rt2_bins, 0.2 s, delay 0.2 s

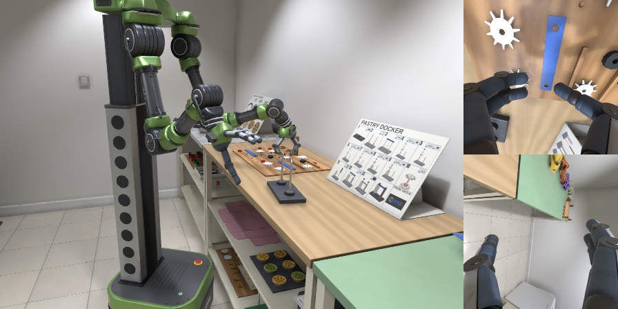R 533 -537 227, 74 -50 -45, 37 -25 89, 126, tips 0 -75 146, 12 74 147, -12 74 147. L 608 141 64, 1 -13 -99, 84 54 -6, 34, tips 0 26 130, 12 -25 131, -12 -25 131. Base. Camera 691 -1395 482, -22 94 -26, 97 23 1

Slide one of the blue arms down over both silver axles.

0 128 128 128 128 128 128 0 128 128 128 128 128 128 128 128 128 128 129 128 129 129 128 186 128 128 128 128 128 128 128 128 128 128 128 128
